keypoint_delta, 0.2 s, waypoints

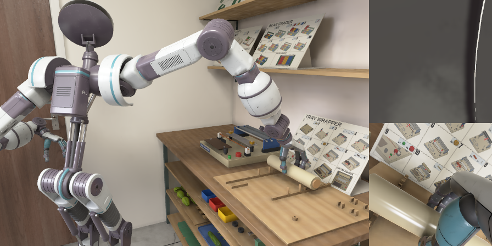R 479 504 1125, 0 100 0, 94 0 35, 52, tips 21 22 153, 34 94 154, 9 94 154. L -772 553 1470, 17 89 -43, -98 19 2, 93, tips 21 -1 153, 30 -115 154, 6 -115 154. Base. Camera 1397, -1 24 97, 100 2 0

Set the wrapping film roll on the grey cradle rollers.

R499478501515500505487499495t502524495i499488498m499488497 L499500500496502500505500500t500500500i500500500m500500500 B500500500
